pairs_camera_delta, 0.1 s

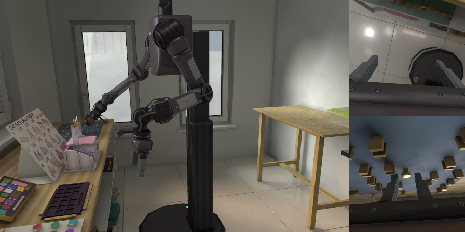R -625 103 1733, -61 79 6, 18 21 -96, 31. L -145 204 1004, -13 98 16, -35 -20 92, 110. Base. Camera 1251, -3 -97 -22

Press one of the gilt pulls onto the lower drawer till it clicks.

R: position x=-7 y=+9 z=+1 rotation rx=+0.1 ry=+0.0 rz=+0.0 | L: position x=+0 y=+0 z=+0 | base forward=+0 left=+0 turn_left=+0.0
